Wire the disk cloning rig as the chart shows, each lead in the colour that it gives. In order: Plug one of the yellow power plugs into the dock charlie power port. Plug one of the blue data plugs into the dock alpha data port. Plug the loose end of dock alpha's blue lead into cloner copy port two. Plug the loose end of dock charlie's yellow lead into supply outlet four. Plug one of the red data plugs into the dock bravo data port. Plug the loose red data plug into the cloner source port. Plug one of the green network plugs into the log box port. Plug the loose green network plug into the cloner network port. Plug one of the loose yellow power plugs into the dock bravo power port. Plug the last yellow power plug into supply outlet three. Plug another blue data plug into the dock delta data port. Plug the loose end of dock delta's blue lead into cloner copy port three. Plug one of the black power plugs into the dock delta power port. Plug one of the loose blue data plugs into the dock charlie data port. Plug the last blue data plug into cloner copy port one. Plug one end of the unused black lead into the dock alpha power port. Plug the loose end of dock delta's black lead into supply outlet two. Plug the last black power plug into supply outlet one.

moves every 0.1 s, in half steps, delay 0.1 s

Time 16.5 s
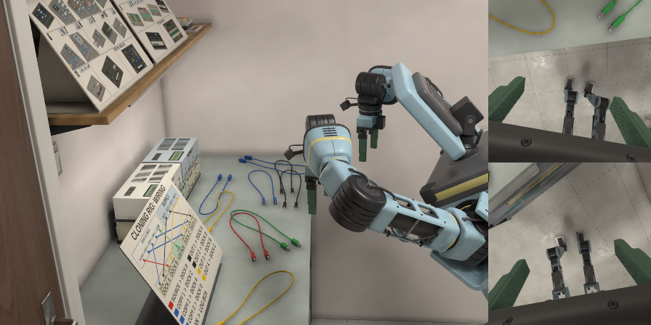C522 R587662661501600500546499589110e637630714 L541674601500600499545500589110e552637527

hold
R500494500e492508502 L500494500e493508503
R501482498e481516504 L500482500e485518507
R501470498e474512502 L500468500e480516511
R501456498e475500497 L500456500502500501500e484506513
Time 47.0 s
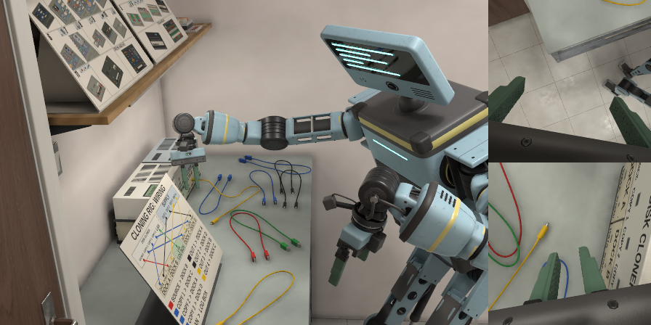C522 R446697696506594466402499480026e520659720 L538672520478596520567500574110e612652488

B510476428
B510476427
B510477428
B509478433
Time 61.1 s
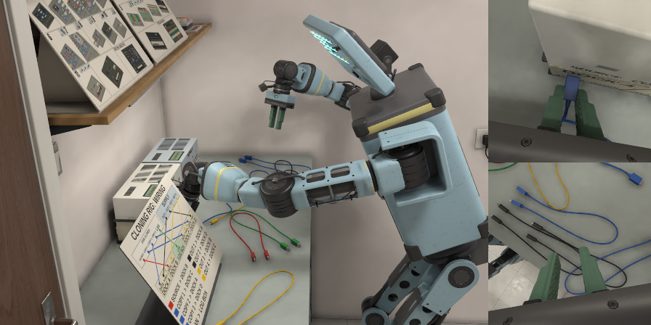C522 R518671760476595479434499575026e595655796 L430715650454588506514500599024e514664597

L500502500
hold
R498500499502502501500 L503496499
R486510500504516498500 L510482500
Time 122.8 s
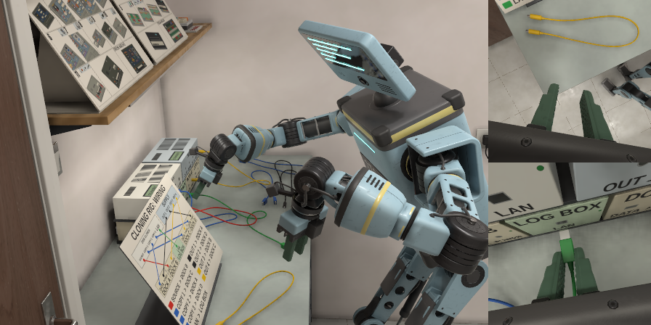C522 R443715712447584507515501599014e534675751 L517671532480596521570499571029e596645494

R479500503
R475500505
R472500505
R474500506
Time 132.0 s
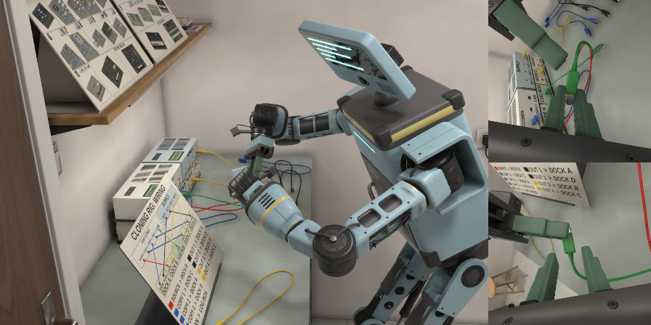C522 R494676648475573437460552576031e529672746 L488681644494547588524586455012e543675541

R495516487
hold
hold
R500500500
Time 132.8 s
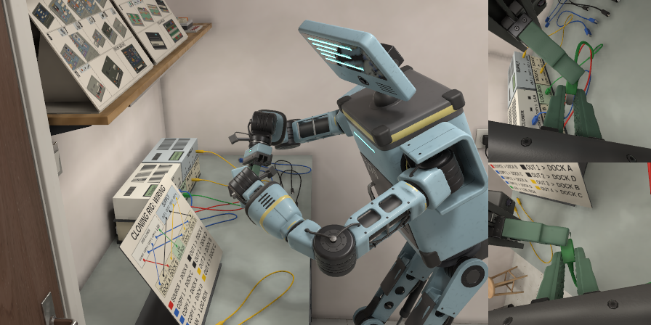C522 R494679645475573437460552576014e529674745 L488680644494547588524586455012e543674541

hold
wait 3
R500500500500500500506 L500500500502502501517
hold
L500500500500500500500
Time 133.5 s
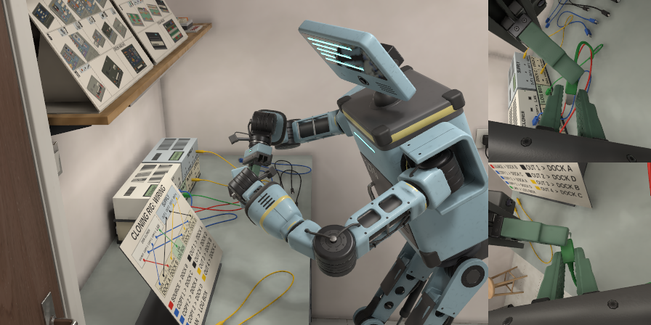C522 R494679645475573437460552576014e529674745 L488681644494547588523587456029e543675541

hold
L501494491
L502486472
L506480448497496493500
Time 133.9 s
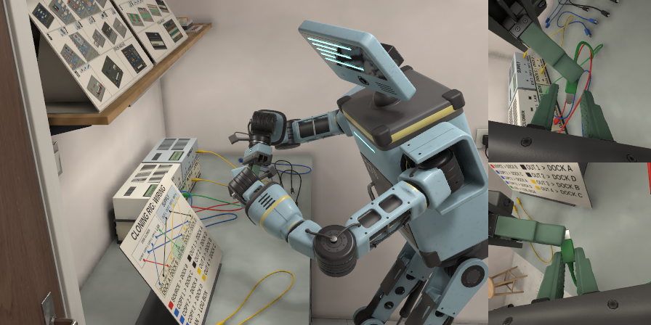C522 R493679645475573437460552576014e529674745 L489679641494547588523586455029e543674540

L512478426494490484500
R491502513504504501500 L517480412488482475500
R473502535509510501500 L520486407485474468500e532462432
R457502560516516501500e503472524 L523490407484470463500e536458433
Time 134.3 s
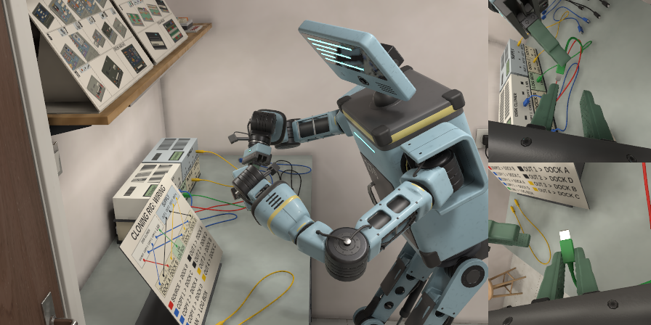C522 R492680647474575439462550578014e529673745 L491675626492553584539580454029e547671531

R442504581523522501500 L526496406484468460500e540460438
R435504591526526501500 L526496406483464462500e544460443
R434506596526528501500 L526498406483460462500e546460447
R433506597527530504500 L525498403483458462500e547462450
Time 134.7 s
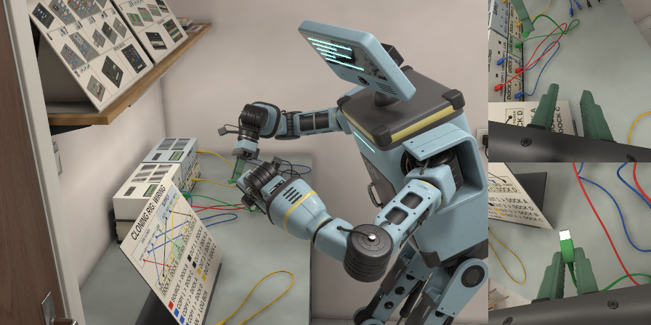C522 R478681667463584459478534591014e530665751 L497674603488567573574555462029e559660514

R434506596525528505500 L525498403484458463500e548464455
R435506591525528505500 L527498404483456464500
R436506590523528506500 L527496404484454467500
R438512586523526506500 L527500404485452468500
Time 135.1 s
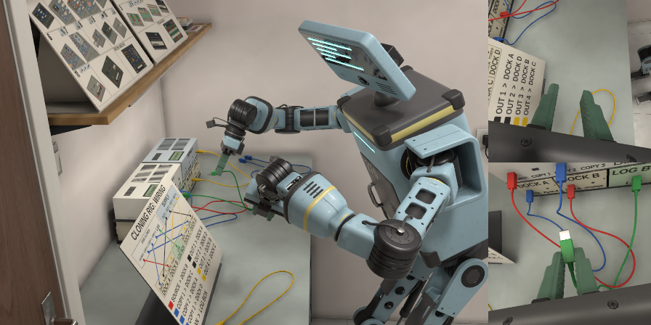C522 R464682687454588484497517599014e531662754 L503673582485578560594529486029e570653505

R442518581522526507500 L527498404484450470500
R448530566519522508500 L525496403485450473500
R457548546514516505500 L525498403485448475500
R463554526509510504500 L527498404487446477500e554474478
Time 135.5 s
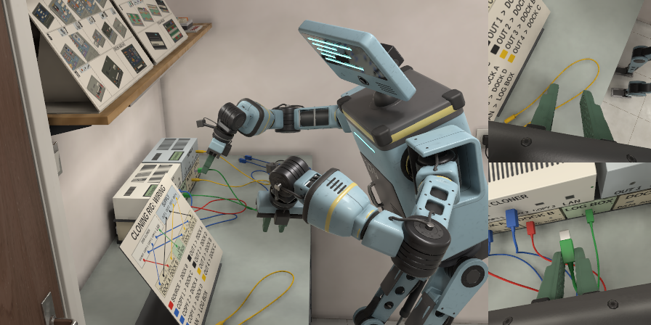C522 R454687701450587502511505599014e531662754 L508673564482586547598512516029e578649500

R462542513 L527496404487446479500
R465526505502502501500 L526496406486448481500
R470512501 L525496410487450484500
R479504503 L521496423489454488500
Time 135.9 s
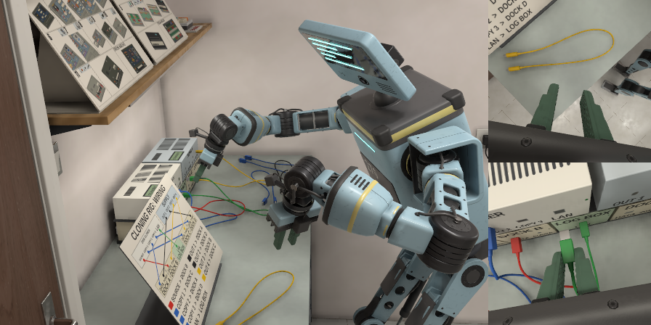C522 R445696704449586506515501599014e529665750 L514672541480594529583500556029e592644495

L516496438491464492500
L510498461495476497500
L505500482
R500500500 L502502497498498499500
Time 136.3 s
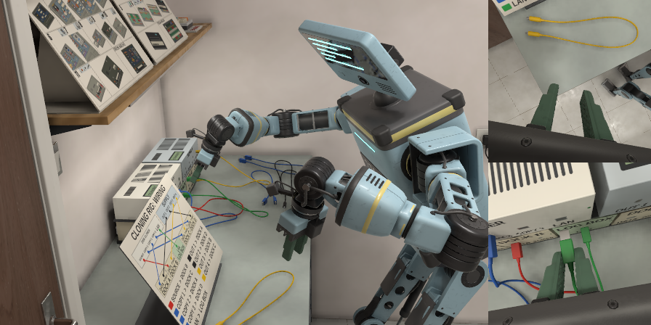C522 R444696704449586506515502599014e529665749 L517672532478595521570500571029e597643494

hold
L499500502
R494500501502500501490
R484500501502500504500
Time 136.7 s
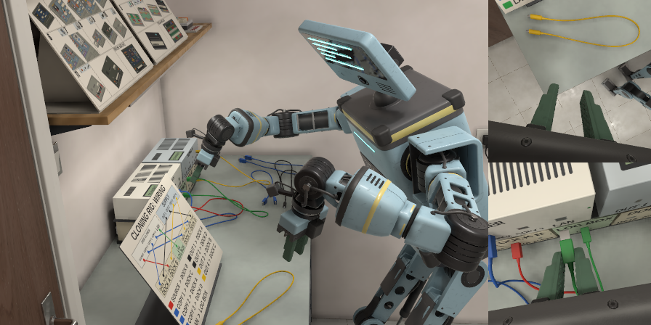C522 R444696704449586507515501599014e528665749 L517672532479596521570500571029e597643494

R479500503499500504500
R479500503
R479500503
R477500501
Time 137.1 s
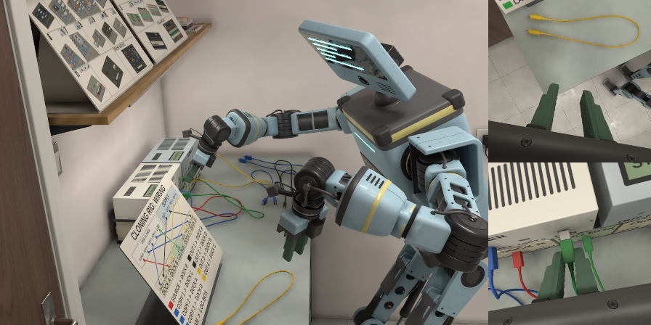C522 R439696704447585506515502599014e527665747 L517672532479596521570500571029e596643494

R473500504502500501500
R472500505
R475500505
R479500505
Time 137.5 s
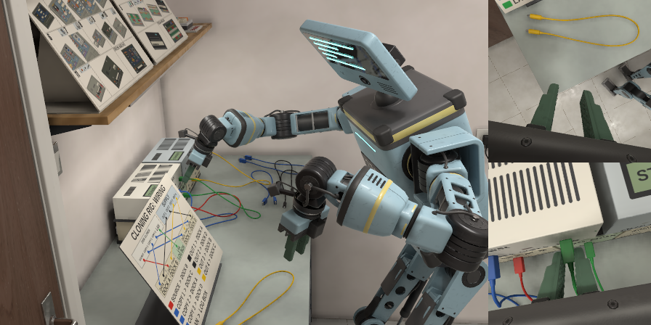C522 R437696705449585507514501599014e526665745 L518671532479596521570500571029e597643494

R481500504
hold
R486500503
R494500501e505496511
R502500501
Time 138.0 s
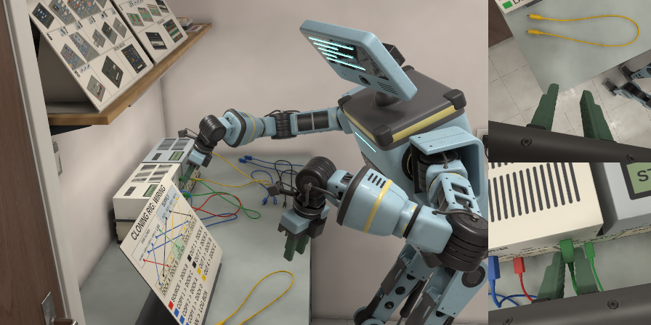C522 R437696705448585507515501599014e526664746 L517672532479596521570500571029e596643494

R504500501
R506500499
hold
hold
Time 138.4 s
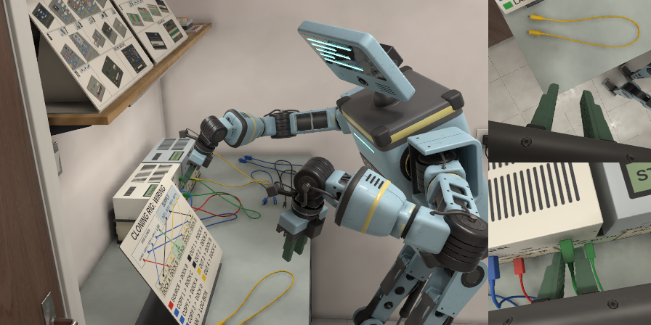C522 R437696705447584507515501599014e526664747 L517672532479596521570500571029e596644494

R496500499
R487500501
R486500503
hold
R492500502
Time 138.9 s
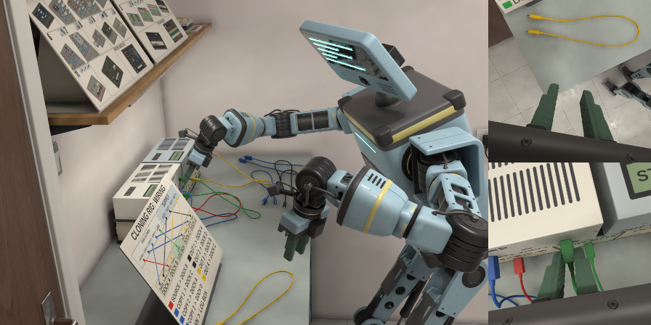C522 R437696705448585507514501599014e526664746 L518671532479596521570500571029e596644494

R496500502499500502517
R497500501
hold
hold
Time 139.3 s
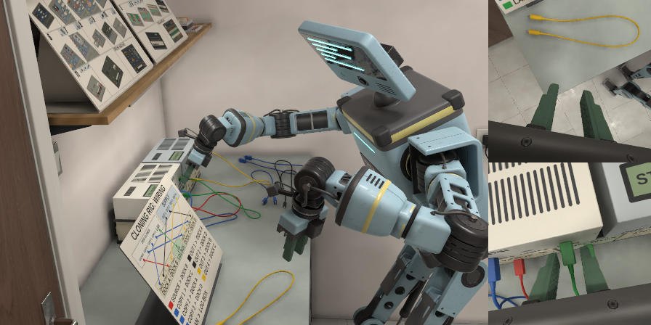C522 R436696705447585506514501599031e526664746 L517672532479596521570500571029e596644494

R503496499
R513482499
R525464493
R538454470502494501500
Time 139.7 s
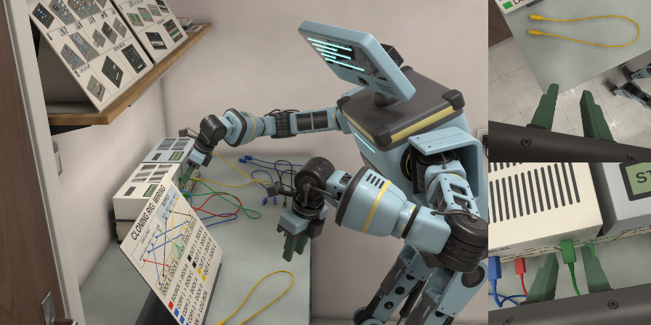C522 R438694705447585506514501599031e526664747 L517672532479596521570500571029e596644494

R547454445502486501500
R548468419502480501500
R545486402502476501500e484498477
R541500390502474501500e479502466
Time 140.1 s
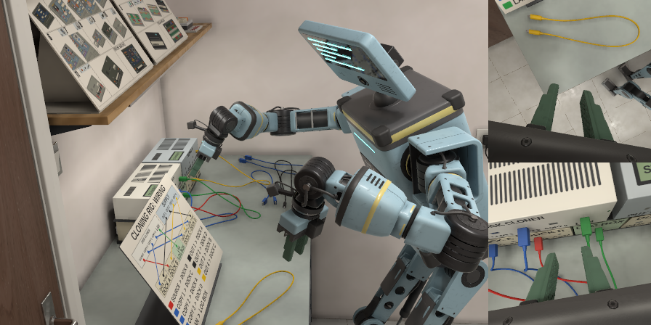C522 R448685691446584501503501600031e525662745 L517672532479596521570500571029e596644494

R540504385501472503500e478508458
R540508382502470504500e476512450
R540512382502470504500e477514445
R538512381501470506500e477512441
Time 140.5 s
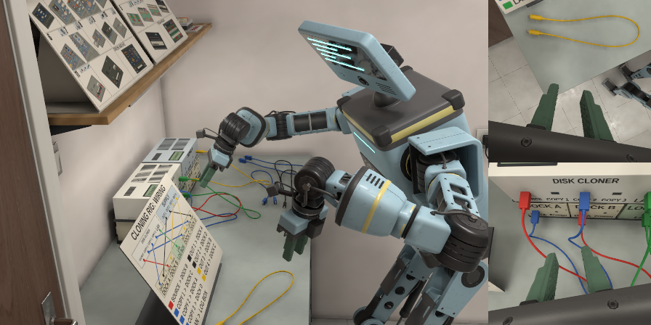C522 R457686666444583491482499598031e519664735 L517672532479596521570500571029e596644494

R538512381501470506500
R540510382503472507500
R540510382503472507500
R540510382502472508500
